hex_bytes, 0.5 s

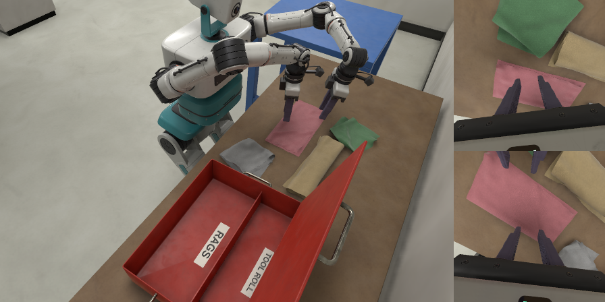R 239 823 890, 1 100 -1, -17 -1 -99, 42. L 383 823 904, -15 99 7, -18 4 -98, 42. Base. Camera 904, 0 76 65, 100 -1 0

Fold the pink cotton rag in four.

8086749477EF853AE6AB37A095595087E68CAC3AC7800800800
